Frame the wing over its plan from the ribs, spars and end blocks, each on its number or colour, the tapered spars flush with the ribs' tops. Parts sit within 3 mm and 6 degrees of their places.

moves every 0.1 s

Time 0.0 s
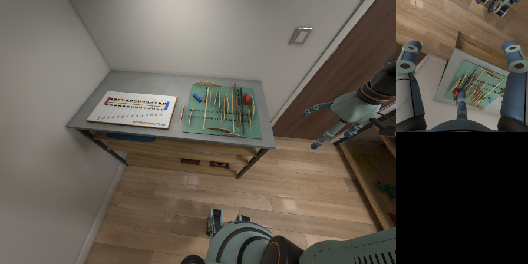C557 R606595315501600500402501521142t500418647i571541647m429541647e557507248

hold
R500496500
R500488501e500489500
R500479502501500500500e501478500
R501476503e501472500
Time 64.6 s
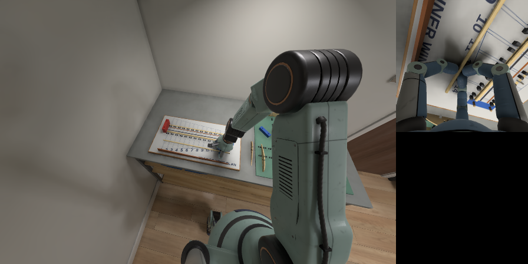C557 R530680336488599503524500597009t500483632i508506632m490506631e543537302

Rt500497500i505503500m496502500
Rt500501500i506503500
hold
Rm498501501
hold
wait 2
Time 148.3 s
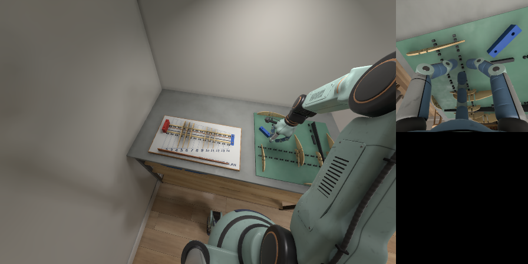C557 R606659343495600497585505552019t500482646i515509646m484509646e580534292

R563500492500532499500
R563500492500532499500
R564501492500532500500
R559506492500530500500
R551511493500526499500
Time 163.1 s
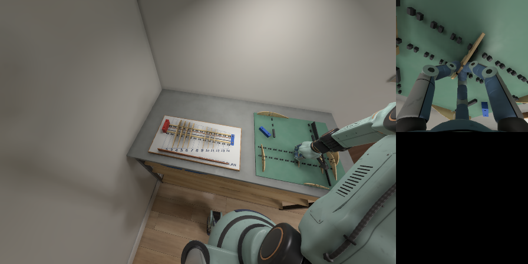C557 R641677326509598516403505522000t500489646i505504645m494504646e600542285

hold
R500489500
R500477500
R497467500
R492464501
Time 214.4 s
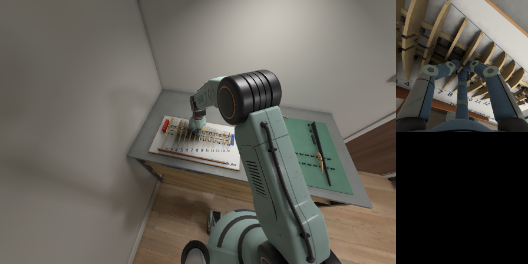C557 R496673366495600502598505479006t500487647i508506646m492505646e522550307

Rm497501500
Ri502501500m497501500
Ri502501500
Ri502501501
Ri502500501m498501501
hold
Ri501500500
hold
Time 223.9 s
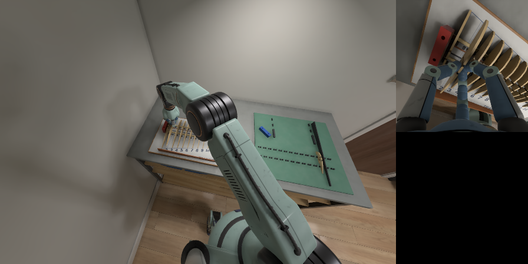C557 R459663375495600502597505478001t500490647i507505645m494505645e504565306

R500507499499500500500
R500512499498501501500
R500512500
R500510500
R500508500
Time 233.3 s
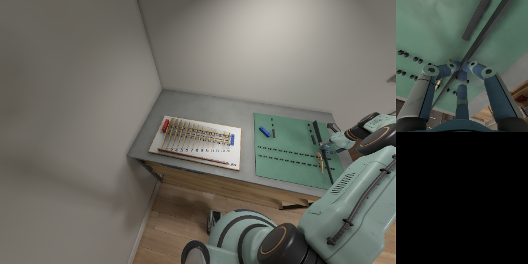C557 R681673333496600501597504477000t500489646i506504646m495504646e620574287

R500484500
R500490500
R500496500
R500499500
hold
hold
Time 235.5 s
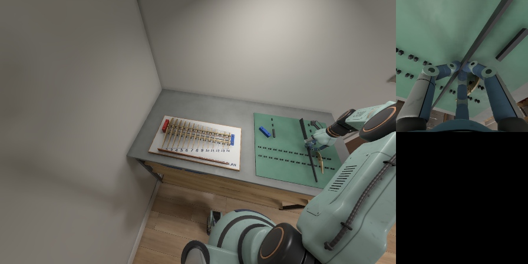C557 R661674338498600501598502479000t500489646i506504646m495504646e610560291

R500504500
R500505500
R500506500
R500505500
R500504500
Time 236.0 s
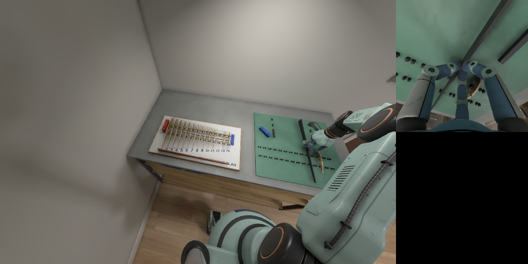C557 R661676338498600501598502479000t500489646i506504646m495504646e610562291

R500503500
R500503500
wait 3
Rt500508496i491495494m509494494
Rt500500499i499500500m501500500
Rt500498500i502501500m498501500
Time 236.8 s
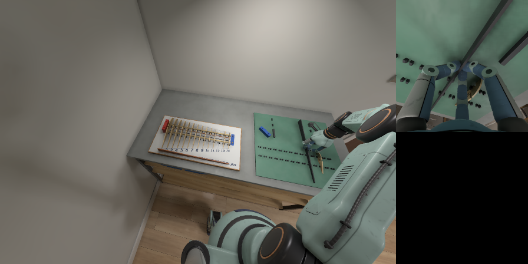C557 R661677338498600501598502479002t500488647i506505646m494505646e610562291

Rt500496500i503502500m497502500
hold
hold
Rt500501500i503501500m497501500
Rt500501500i503501500m497501500
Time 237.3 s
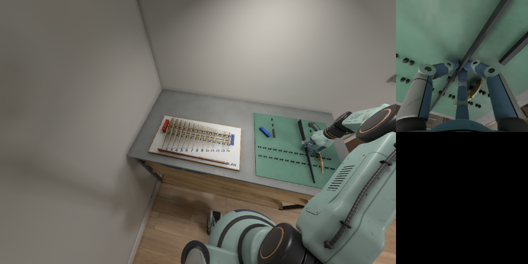C557 R661677338498600501598502479009t500485647i509506646m491506646e610562291

hold
Ri502501501m498501501
hold
hold
R500488500t500497500i504501500m496501500
R501477499
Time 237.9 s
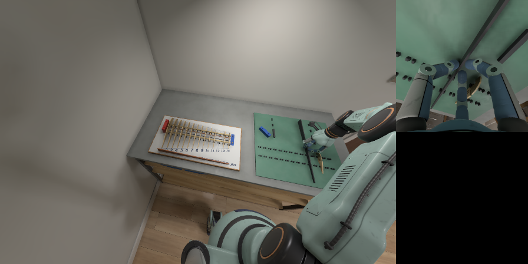C557 R661674338498600501598502479015t500484647i514508647m486508647e610561291

R505473492500500501500t500497500i503501500m497501500
R511477482
R520486470500500501500
R525496460
R522503465500500501500
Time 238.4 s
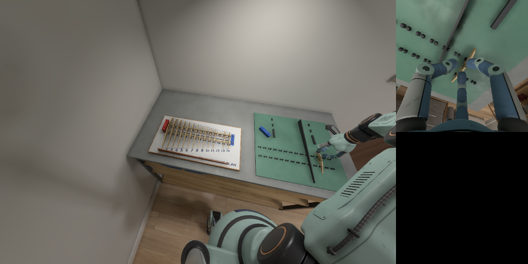C557 R670666324496600502598504479020t500482647i516509647m485509647e613554283

R515507476
R507505488499500501500
hold
R500500500
hold
R500501500
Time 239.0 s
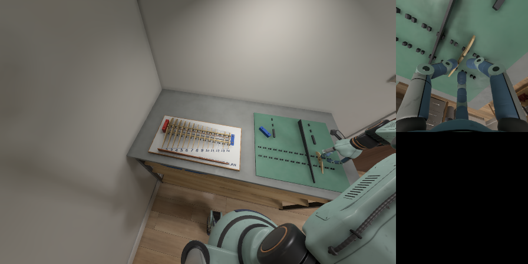C557 R672668319495600501598505479020t500482647i516509647m484509647e616555280

R500506500
R500512501500500499500
R500514501
R500513500
R500512500
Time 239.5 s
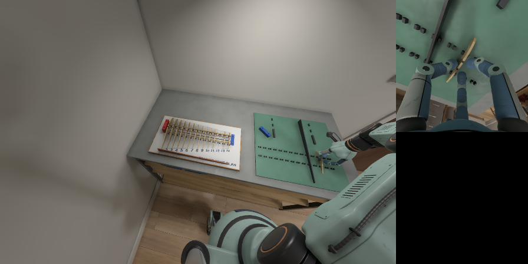C557 R672674319496600501598504479020t500482647i516509647m484509647e617558281

R500511500
hold
R500502500
Rt500505500i496498500m505498500
hold
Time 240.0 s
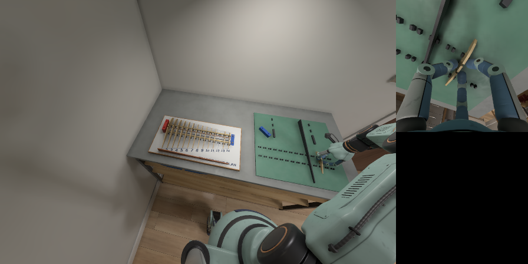C557 R672676319496600501598504479015t500484647i514508647m486508647e618560282

Rt500505500i495498500m505497500
Rt500505500i495498500m505497500
Rt500505500i495498500m505497500
Rt500500499i495497500m505497500
Rt500503498i497497498m504497497
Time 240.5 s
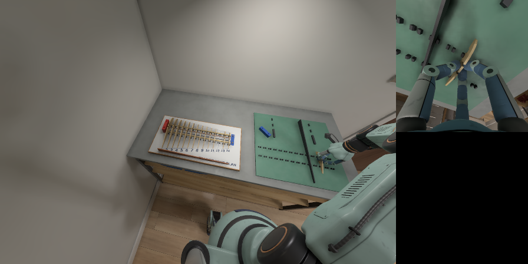C557 R672676319496600501598504479005t500488647i508506647m492506648e618560282

Rt500510495i491494494m510493493
Rt500516492i486491489m515490489
Rt500517491i484490488m516489488
Ri485489489
Ri485490489
Rt500515492m514489489
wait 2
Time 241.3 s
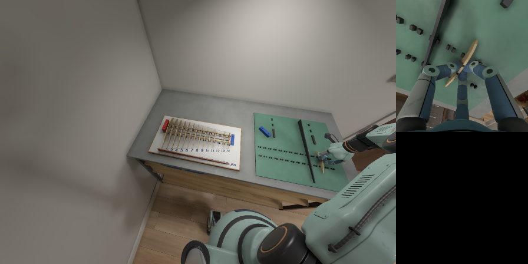C557 R672676319496600501598504479000t500490646i506505645m494504646e618560281

R501489500
R501478500
R500470500
R496467500t500516491m514488489
R484468504
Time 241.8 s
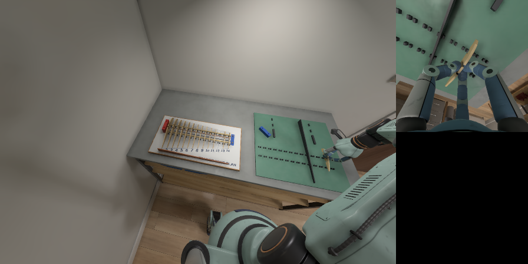C557 R672665319496600501598504479000t500490646i506505645m494504646e614552280

R468472509
R452483513
R442494515
R438499516t500515492m513487490
R438500516
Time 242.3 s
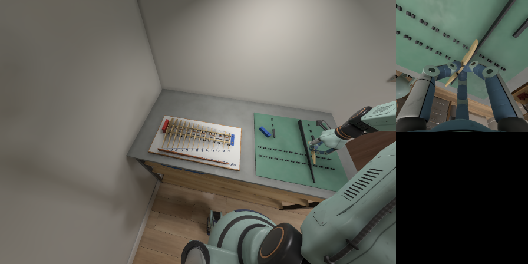C557 R646657327497600501598503479000t500490646i506505645m494504646e599537282

R438500516
R437500516
R438500516
R438500516
R438500517
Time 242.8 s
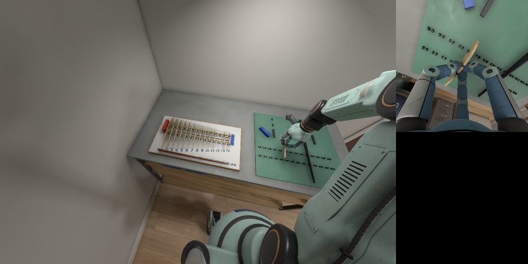C557 R612657336497600501598503479000t500490646i505505645m494504646e582530286

R437500517
R438500516
R438500516
R438500516t501516491i485489488m512487490
R439500516
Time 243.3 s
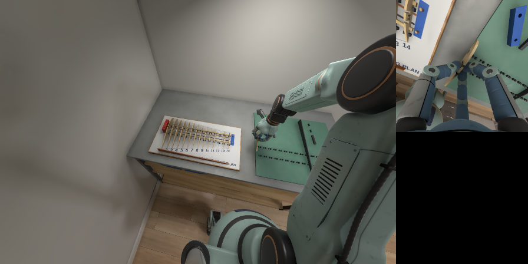C557 R578657345497600501598503479000t500490646i505505645m494504646e565528291

R438500516
R439500516
R437500517
R439501516
R447509514
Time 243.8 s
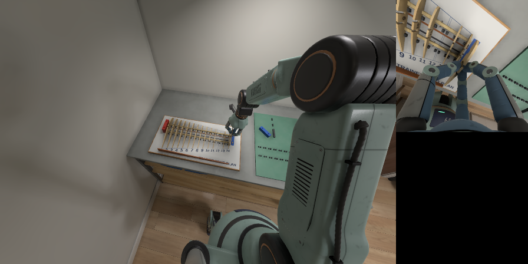C557 R544657355497600501598503479000t500490646i505504645m494504646e548530295

R459517511t501516491i486488488
R477521506
R493519502
R500512501
R501505500500501500500t501516491m511487490
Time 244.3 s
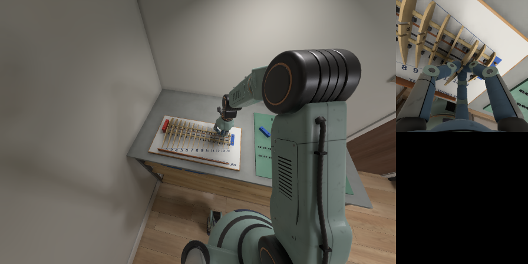C557 R532666358496600501598504479000t500490646i505504645m494504646e542537301

hold
hold
R501508500500497500500
R501515500500495500500
R500515500t501516491i486487488m510487491
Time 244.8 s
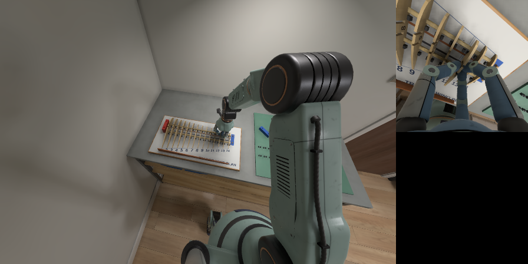C557 R533669358496600501598504481000t500490646i505504645m494504646e542539303

R500510500
R500508500
R500507500
R500505500
R500503500
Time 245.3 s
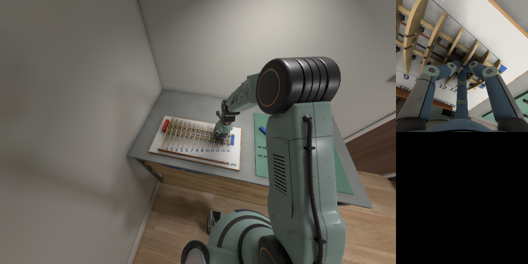C557 R533674358496600501598504482000t500490646i505504645m494504646e542542305

R500502500
hold
Rt501516491m509487492
hold
Rt501512494i489490492m508492495
Rt500504498i496496497m503497498
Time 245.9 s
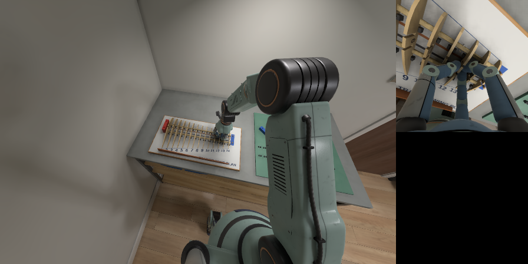C557 R533674358496600501598504482000t500489647i505504645m493504646e542542306

Rt500499500i501500500m499500500
Rt500497500i503502500m497501500
Rt500497500i503502500m497502500
hold
hold
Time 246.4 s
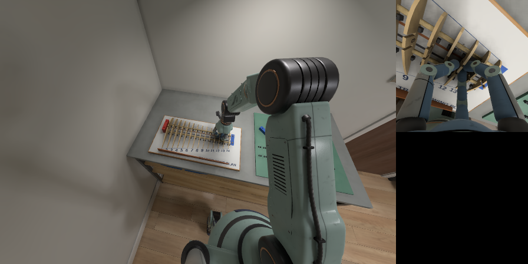C557 R533674358496600501598504482008t500485647i508506645m491506646e542542306

Ri503501500m497501500
Ri503501501m497501500
Ri503501501
hold
Ri502500501
hold
R500498500
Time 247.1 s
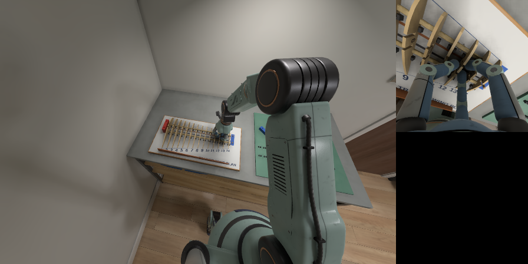C557 R533674358496600501598504482012t500485647i512507646m487507646e542542306

R500489500
R502479500500499500500
R510472499500493500500
R521471498500485500500t500497500i503502500m497502501
R533479498500477500500
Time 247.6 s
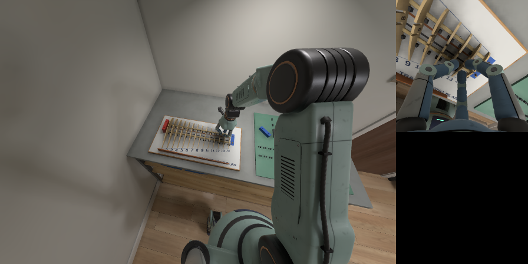C557 R537663358496600501600504494014t500484647i513508647m487507646e545535300

R543491497499471500500
R546498497499468500500m499501500
R547500497500467500500
R547500497500467500500
R547500496500467500500
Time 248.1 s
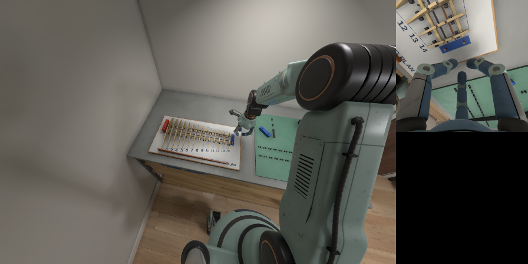C557 R562661355496600498587504550020t500482647i516509647m485509647e557534299

R546500496500467500500
R547500497500466500500
R546500497500467500500
R546500496500468499500
R546500496500467499500
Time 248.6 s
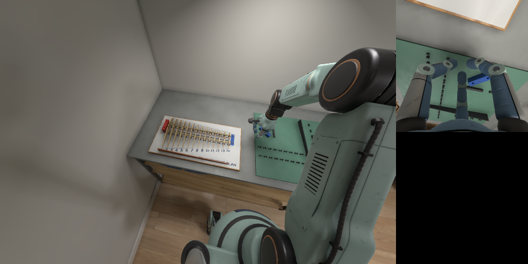C557 R588661353498600496541505591020t500482647i516509647m485509647e570536298

R545500497500467500500
R546500497500467500500
R546501497500467499500
R546501496500467499500
R546500496500468499500
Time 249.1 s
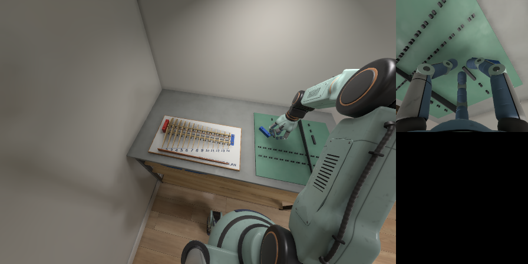C557 R613661350500600495480505598020t500482647i516509647m485509647e582540297

R546500496500468499500
R546500496500467499500
R546500496500467500500
R546500497500467500500
R547500497500467499500
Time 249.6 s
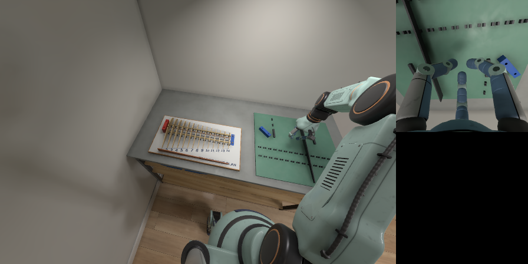C557 R638661348503600496427505569020t500482647i516509647m485509647e594547295

R545501496500468499500
R543505496501469499500
R538511497501473499500
R526516498500482499500
R514518499500490499500
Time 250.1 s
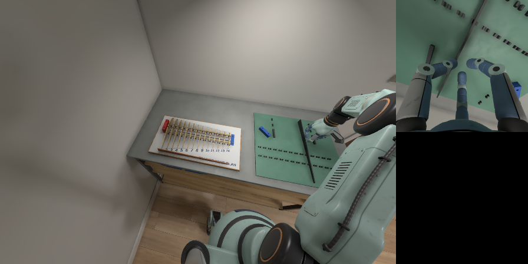C557 R658664346505600499404505527020t500482647i516509647m485509647e604557294

R505512500
R501504500500499500500
hold
hold
R499506500
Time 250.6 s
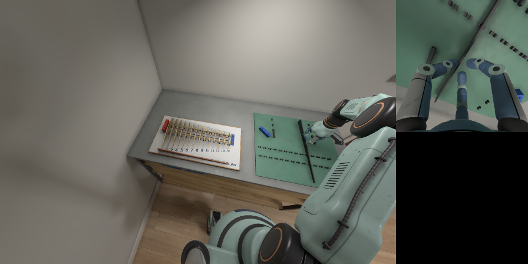C557 R661668346505600499402505521020t500482647i516509647m485509647e606560294

R499513500
R499515500
R500513500
R500512500
R500511500
